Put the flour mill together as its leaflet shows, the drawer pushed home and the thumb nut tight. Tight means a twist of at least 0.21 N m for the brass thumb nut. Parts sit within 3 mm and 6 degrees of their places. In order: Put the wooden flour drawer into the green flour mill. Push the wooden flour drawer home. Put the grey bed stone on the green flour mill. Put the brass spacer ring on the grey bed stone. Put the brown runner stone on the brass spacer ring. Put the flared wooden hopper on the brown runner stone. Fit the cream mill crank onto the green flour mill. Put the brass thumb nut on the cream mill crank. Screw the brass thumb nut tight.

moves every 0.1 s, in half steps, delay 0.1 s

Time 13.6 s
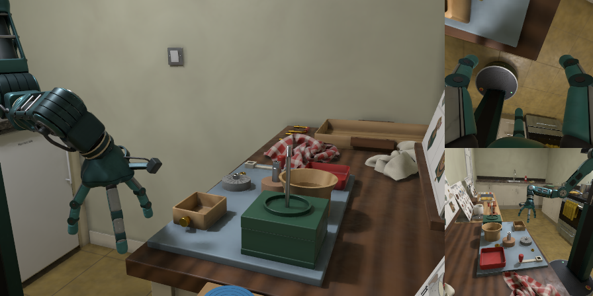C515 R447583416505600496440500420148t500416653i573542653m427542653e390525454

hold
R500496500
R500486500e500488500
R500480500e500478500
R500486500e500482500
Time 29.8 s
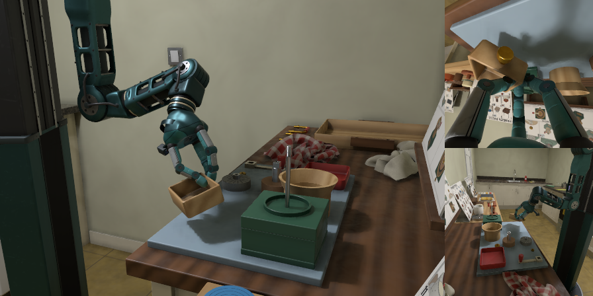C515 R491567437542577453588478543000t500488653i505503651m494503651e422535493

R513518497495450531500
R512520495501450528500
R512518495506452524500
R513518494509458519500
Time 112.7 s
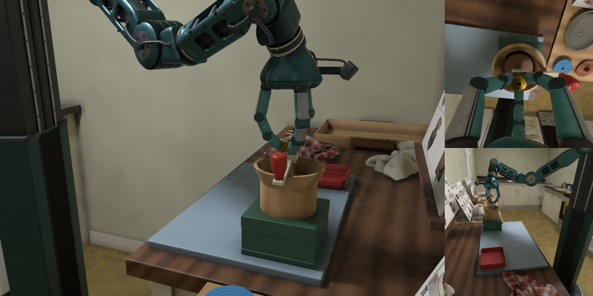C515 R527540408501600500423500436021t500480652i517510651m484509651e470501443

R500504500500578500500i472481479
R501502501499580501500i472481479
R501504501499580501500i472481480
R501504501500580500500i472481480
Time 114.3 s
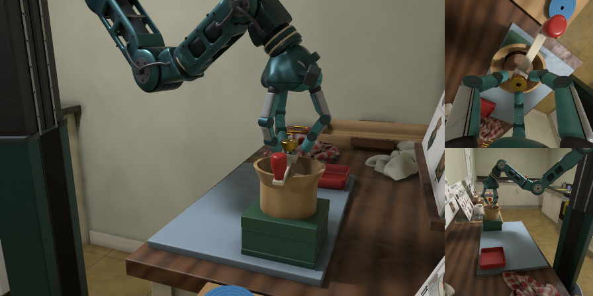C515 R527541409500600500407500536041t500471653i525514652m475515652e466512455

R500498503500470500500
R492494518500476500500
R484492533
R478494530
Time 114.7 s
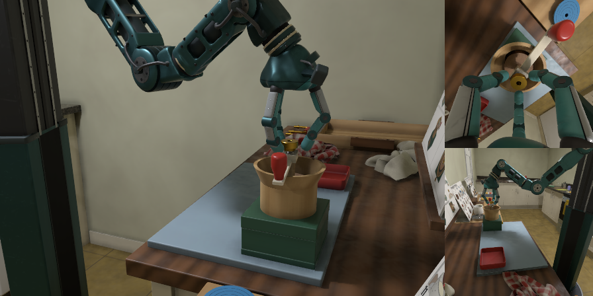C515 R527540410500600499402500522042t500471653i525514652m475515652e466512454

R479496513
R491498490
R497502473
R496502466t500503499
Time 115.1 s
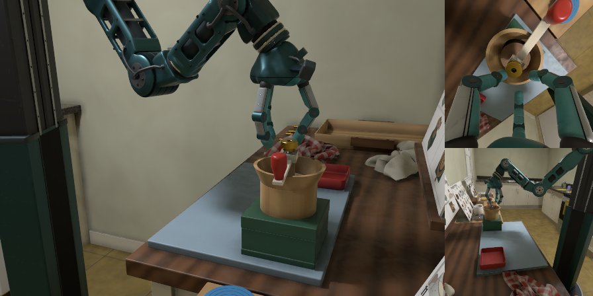C515 R523539414500600499402500520043t500468653i525514652m474515652e464515456

R491500465
R479500465t500506498
R475500466t500508498
R495500467t500509498
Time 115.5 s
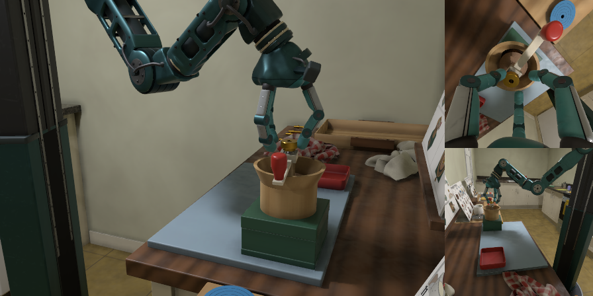C515 R523540408500600500402500520045t500465654i525514652m474515652e464513452

R523500474t500508498
R536498492t500502500
R533500510t500498501
R530500516t500497501
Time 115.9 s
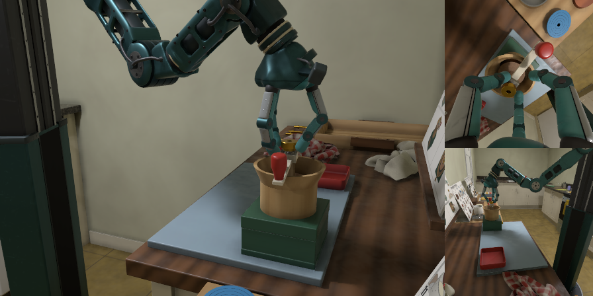C515 R525540402500600500402500521039t500474652i525514652m474515652e466509449

R535500512m503498500
R538502501t500498500m506497499
R539502495t500499500m507496499
R526500511m508495498
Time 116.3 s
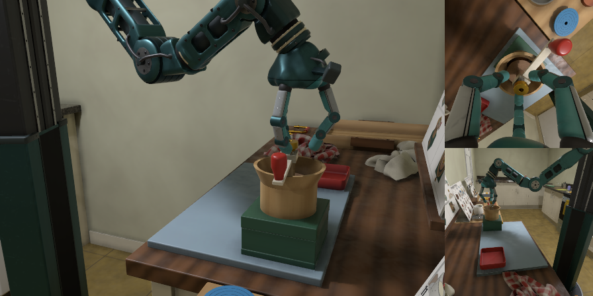C515 R531540405500600500402500520045t500471652i525514652m469518654e469507450

R509500532m508495498
R489500536m501499499
R474498525m498501500
R472500520
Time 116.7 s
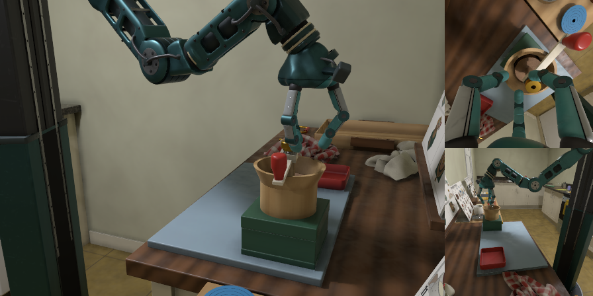C515 R534540409500600499402500521040t500471652i526515653m477513652e470508453

R476502524
R483500532i495497498
R485500535i493496498
R476500518
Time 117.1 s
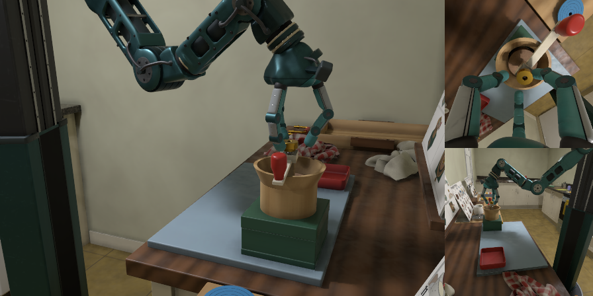C515 R529540413500600499402500521045t500471652i530517654m475514652e467512456

R466502495i492495498
R475502474i498499499
R492502467i501501500
R496500466
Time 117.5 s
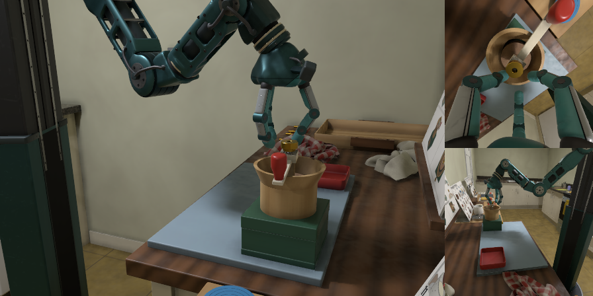C515 R524540414500600500402500520040t500470653i523513652m475514652e463515456

R491500465i502501501
R481500466t500505499
R475500466t500507498
R495500467t500508498
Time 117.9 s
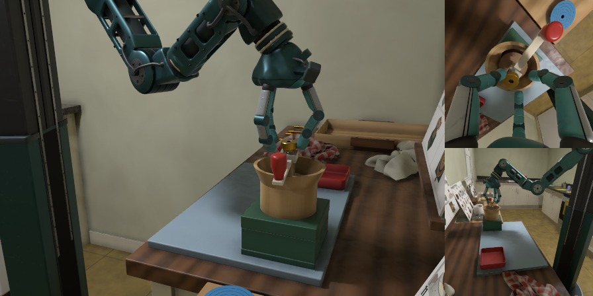C515 R523540408500600500402500520045t500466654i525514652m475514652e464513452

R523500474t500508498
R534500494t500501500
R533502510t500498501
R530500516
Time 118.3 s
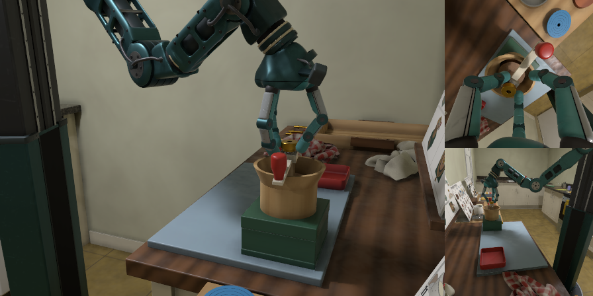C515 R525540402500600500402500521040t500474652i525515653m475515652e466509449

R535500512
R541502501t500499500m505497500
R537500497m507496499
R499500508m508495499
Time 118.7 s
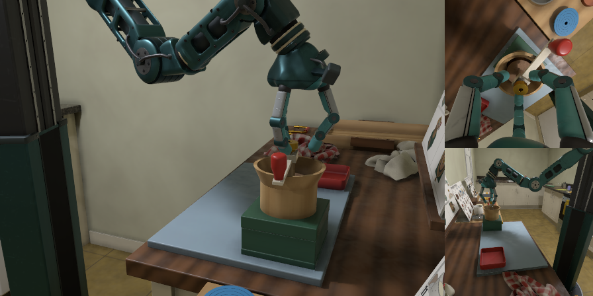C515 R531540405500600500402500520046t500471653i525515653m469518654e469507450

R462500523m508495498
R459500523
hold
Rm499501500
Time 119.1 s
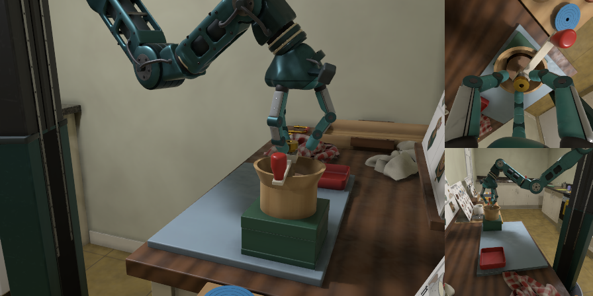C515 R528540408500600499402500521040t500471653i525515653m477513652e467511453

Rm497502501
hold
hold
R499500501
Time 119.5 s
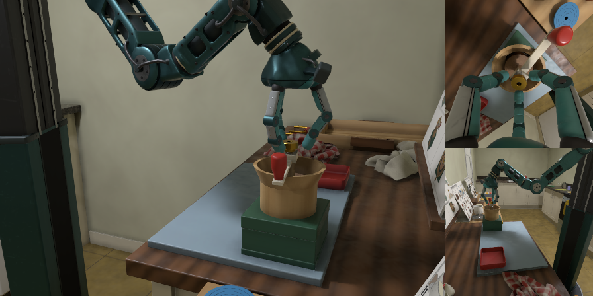C515 R528540408500600500402500521041t500471653i525515653m476514653e466511453

hold
hold
hold
hold
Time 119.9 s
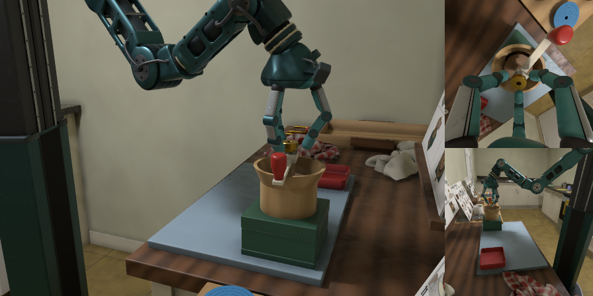C515 R527540408500600499402500521041t500471653i525515653m475514653e466511453

R493500519
R482500537
R477500531
R479498513
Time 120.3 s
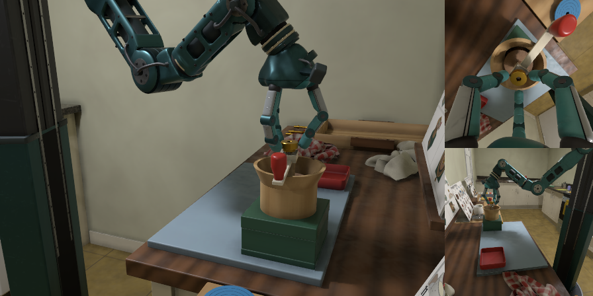C515 R526540412500600499402500521041t500471653i525515653m475514653e465513455

R491500490
R499502474
R499500466
R491500465t500503499
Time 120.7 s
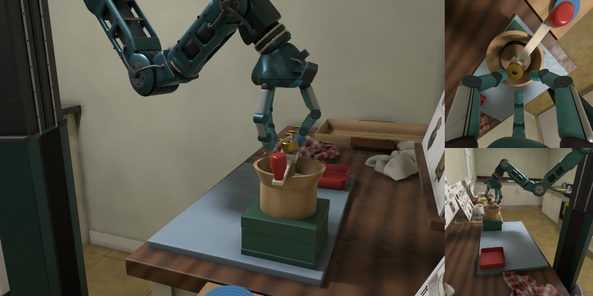C515 R524540413500600500402500520043t500468653i525515653m475514653e464514455

R481500466t500505499
R476502467t500507498
R496502469t500508498
R523500474t500507498
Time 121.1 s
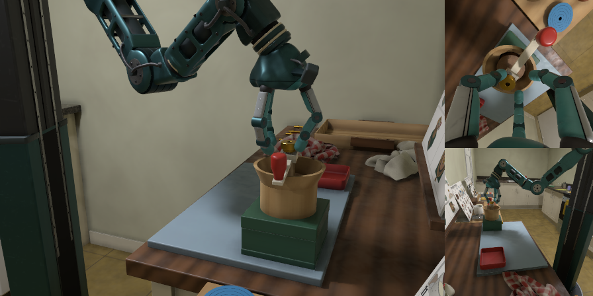C515 R522540405500600500402500521044t500467653i525515653m475514653e463512452

R535498491t500501500
R532500509t500498501
R532500515t500497501
R538500512m503498499
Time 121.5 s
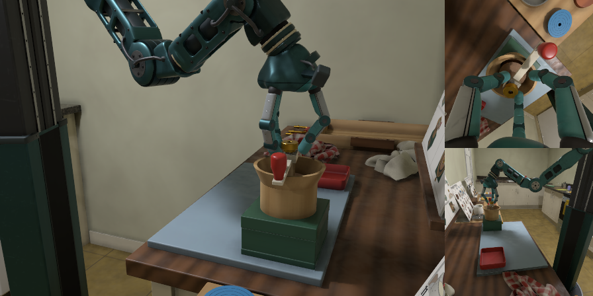C515 R526540403499600500402499521043t500473652i525515653m472516654e466509449

R542500503m506497498
R541500498m507496497
R526500511m508495497
R507500532
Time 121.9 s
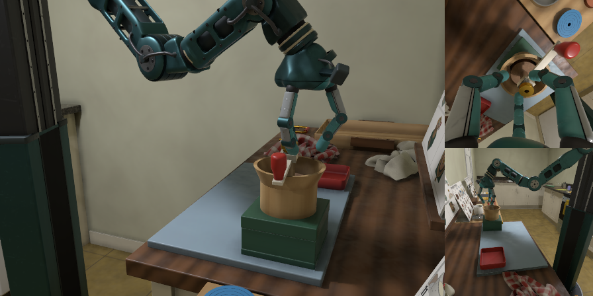C515 R534540405500600500402500521044t500471653i525515653m472516653e470506450

R487500536m500500501
R474498525
R472500520m498501501
R477502523
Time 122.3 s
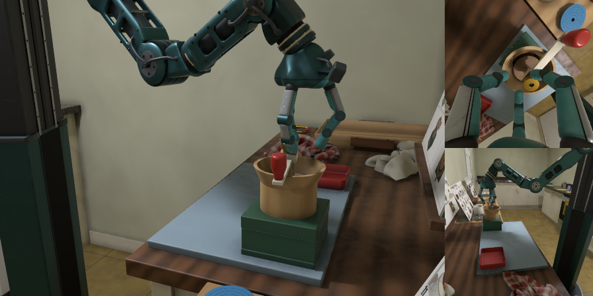C515 R532540410500600499402501521044t500471653i529517654m476514652e469509453

R483502532i494497498
R485502537i493496498
R475500520i492495498
R466500495i491495498
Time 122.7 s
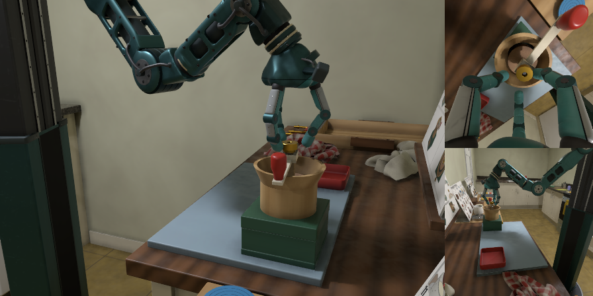C515 R528540415500600499402500521045t500471653i530517653m475515653e466514457

R476500473i498499499
R494502466i501501500
R498500464i503502501
R491500465
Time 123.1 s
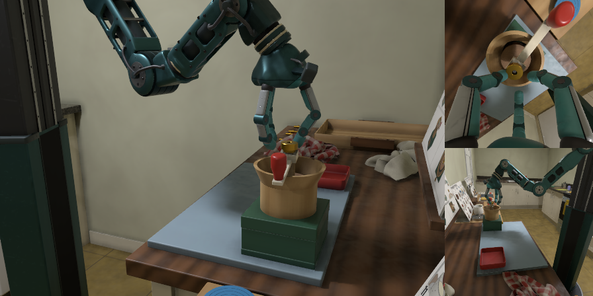C515 R524540412500600500402500520042t500469653i523513652m475515653e464514455

R479500468t500504499
R476502470t500506498
R496500469t500507498
R523500474t500508498
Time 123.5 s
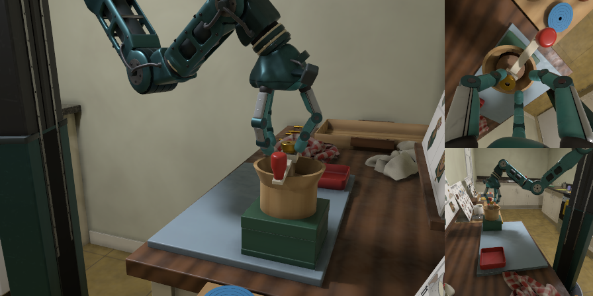C515 R522540406500600500402500521044t500467653i525515653m475515653e463512452

R535498491t500502500
R533502510t500499501
R533500516t500497501
R536500513m504498499
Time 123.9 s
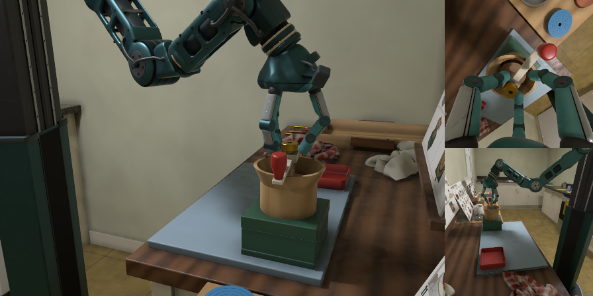C515 R526540403499600500402499521043t500473652i525515653m471517653e466509450

R540502502m506496499
R540500497m508496498
R526500511m508495498
R508500533
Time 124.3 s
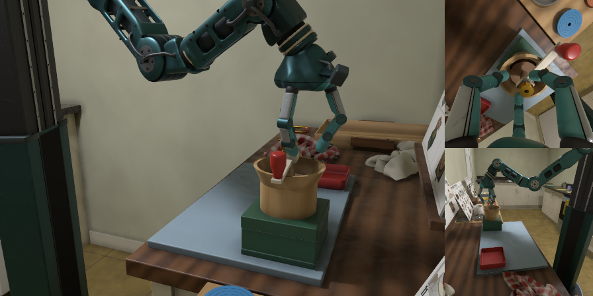C515 R533540405500600500402500521044t500471653i525515653m472516653e470506450

R487500536m500500499
R474498525m498501501
R472500520m498501501
R476502524i496498499
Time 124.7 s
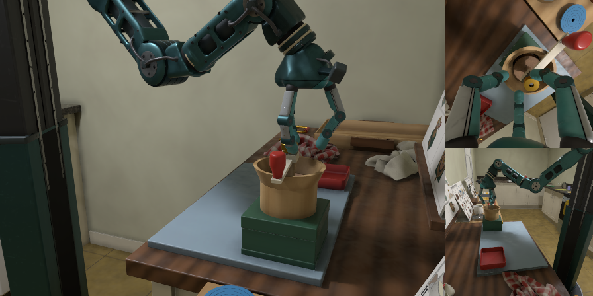C515 R532540410500600499402501521044t500471653i529517654m476514652e469509453

R483500532i494496498
R484500536i493496498
R475500520i491495497
R466502495i491495497
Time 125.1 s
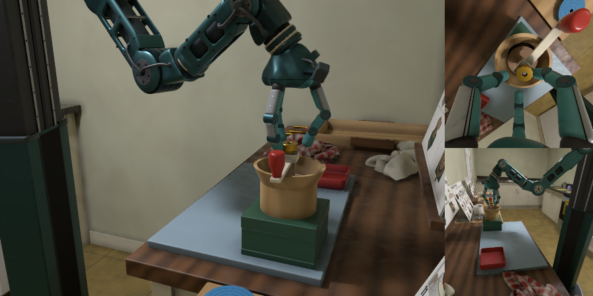C515 R528540415500600499402500521045t500471653i530517654m475514653e466514457

R476502473i498499500
R492502467i502501501
R498500464
R491500465t500503499
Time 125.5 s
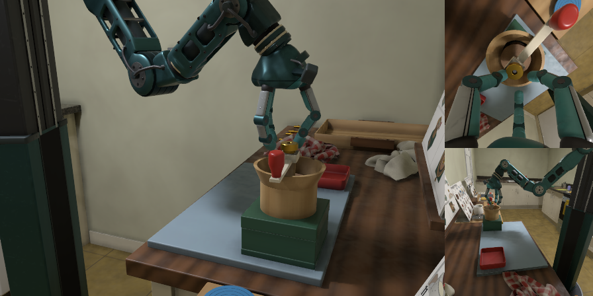C515 R524540413500600500402500520042t500468653i523513652m475514653e464514455

R481500466
R476500470t500506498
R506500495t500508498
R539500519t500508498
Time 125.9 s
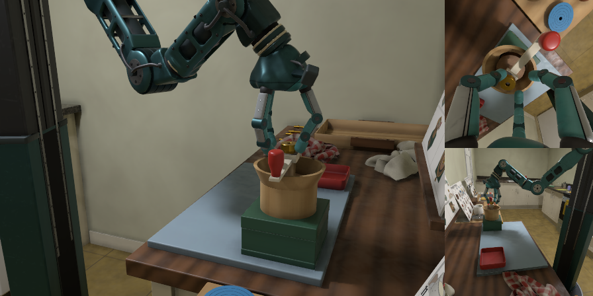C515 R522541406500600500402500521044t500466653i525514652m475514653e463513452

R540500524
hold
Rt500498501
Rt500497501
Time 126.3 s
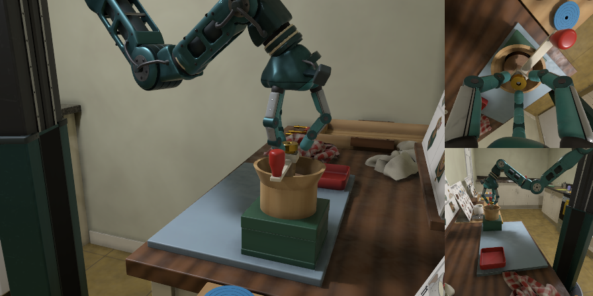C515 R528541409500600500402500521039t500474652i525514652m475514653e466511453

R497500497
hold
R500500500t500499500
hold
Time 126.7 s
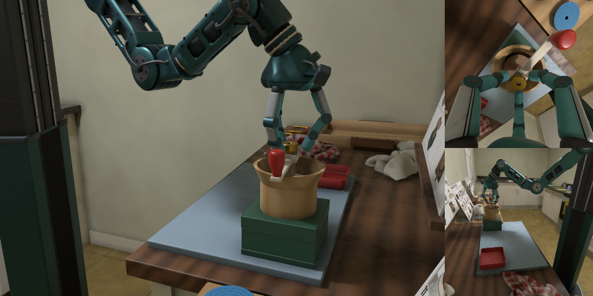C515 R527541408500600500402500521041t500471652i525514652m475514653e466511453

hold
R489500521
R479500537
R477500531
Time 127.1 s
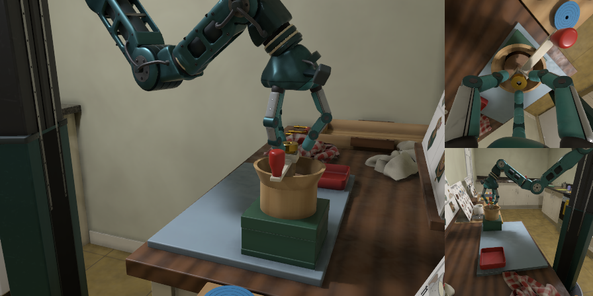C515 R527541410500600499402500521041t500471652i525514652m475514653e466512454

R484500512
R495502491
R504500475
R501500465t500502500
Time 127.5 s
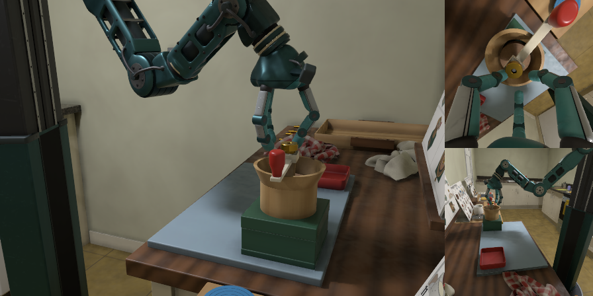C515 R524541414500600500402500521042t500469653i525514652m475514653e463515456

R492500461
R482500465t500504499
R476500470
R493500471t500506498
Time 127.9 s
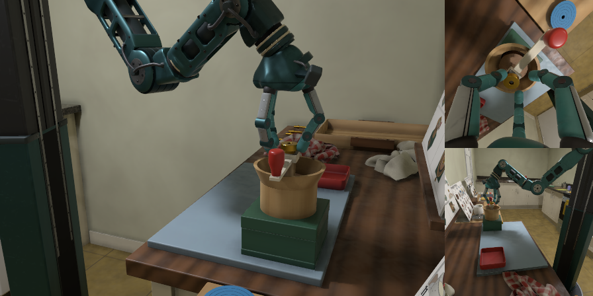C515 R524541407500600500402500520043t500467654i525514652m475514653e464512452

R517500477
R529498493t500501500
R528500513500500500500t500498501
R530500519
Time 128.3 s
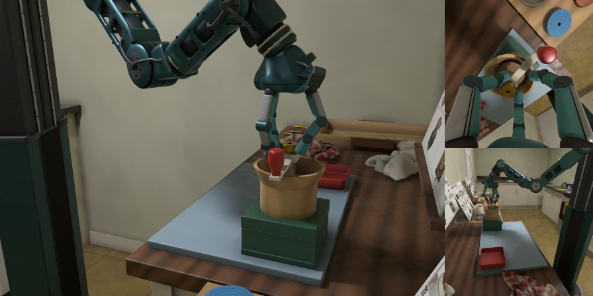C515 R524541403500600500402500521040t500473652i525514652m475515653e465509450

R536500516
R541500504m503498499
R539500495m505497498
R526500509
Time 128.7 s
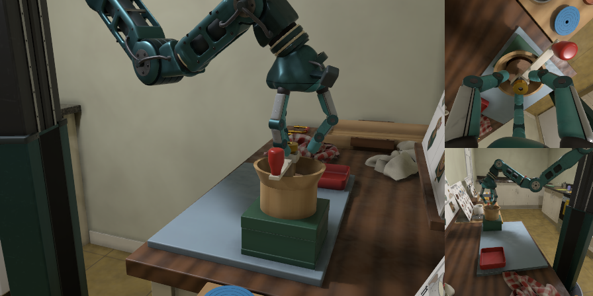C515 R530541406500600500402500521044t500471653i525514652m471517654e469508451

R508502527m505497498
R490500528m501499500
R475498517
R469498517m499501501
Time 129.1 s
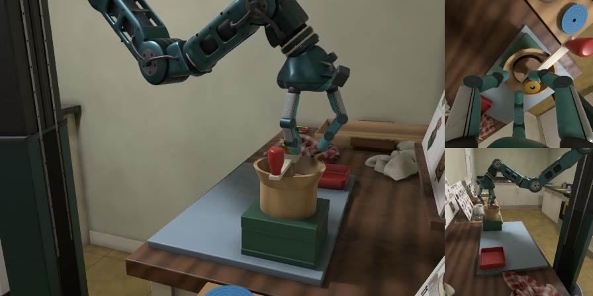C515 R533541409500600500402500521040t500471653i525514652m476514652e470509453

R472500522
R480500531
R488500532
R495500497i496498499
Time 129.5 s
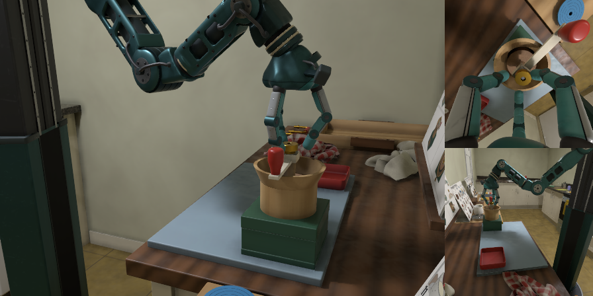C515 R528541412500600499402500521043t500471653i528516653m475514653e466513455

R500500460
R500500457i497498499
Ri499500500
R499500496i501500500
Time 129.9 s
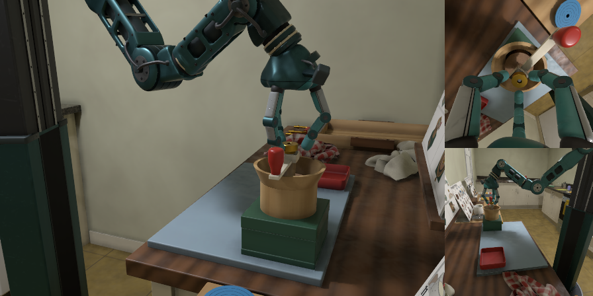C515 R527541409500600500402500521041t500471653i524514652m475514653e466511453

R500498503
R501498504500494500500
R501500501500466500500
R501502499500438500500
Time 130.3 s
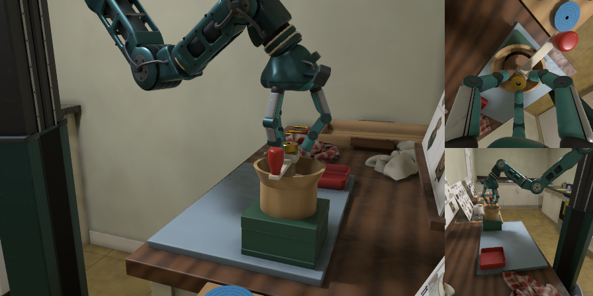C515 R527541409500600500402500519041t500471653i525514652m475514653e466511453

R500502497500424500500
R500500497500420500500
R500498500501418499500
R500498503501418499500
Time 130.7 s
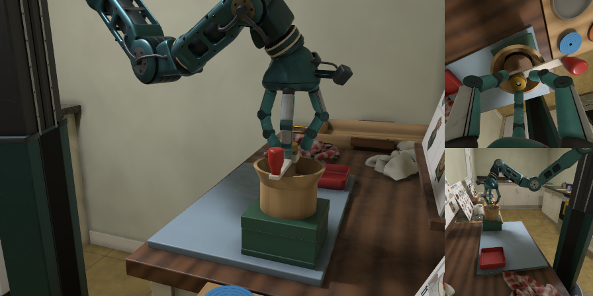C515 R527541408500600499405500469041t500471653i525514652m475514653e467506447

R501498501500420500500
R501500499500426500500
R500500500500452500500
Rt500503500i498499500m503498500
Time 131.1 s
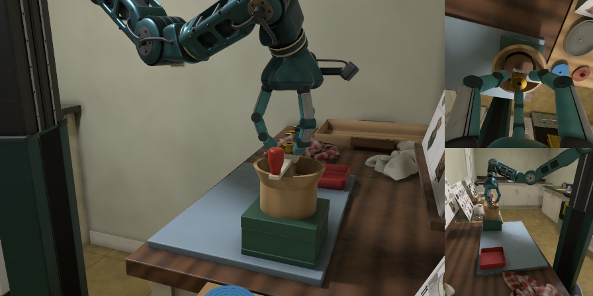C515 R528541408500600500438500421041t500471653i525514652m475514653e472497441

R499498501t500506500i496498500m505497500
hold
Rt500506500i496498500m505497500
Rt500506500i496498500m505497500
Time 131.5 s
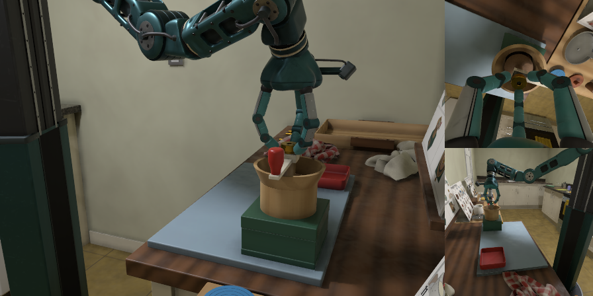C515 R527541409500600500445500417033t500476653i522513652m479512653e472496441

Rt500506500i496498500m505497500
Rt500500499i496498500m505497499
Rt500502499i499500500m502499499
Rt500513494i487492493m515492492
Rt500524488i475485484m526485483
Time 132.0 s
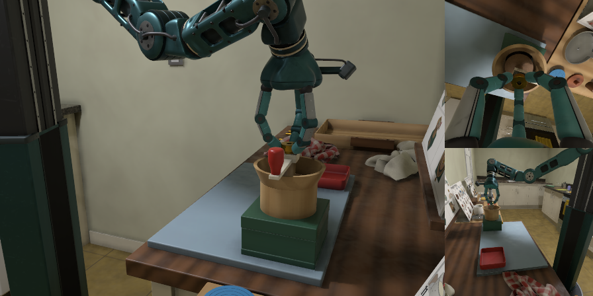C515 R527541409500600500444500417026t500478653i519511653m482510653e472496441

R500500500500504500500t500531482i467481475m534480473
R501500499500532500500
R500498497500562500500t500528483m533481474
R500498497500576500500m533481475
